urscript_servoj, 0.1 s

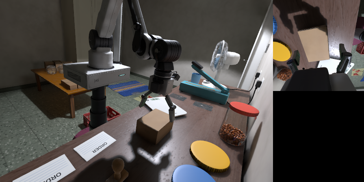R joints 17 38 145 0 90 74, 616 -175 84, -1 0 -100, -100 1 1, 126. Torso joints 360. Camera 845 -625 376, -56 74 -38, 77 63 10
servoj([0.2896, 0.6574, 2.5222, -0.0036, 1.5766, 1.2867])
rq_move(1)
set_torso([0.360])

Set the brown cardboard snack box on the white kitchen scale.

servoj([0.2836, 0.7380, 2.5689, -0.0030, 1.5730, 1.2922])
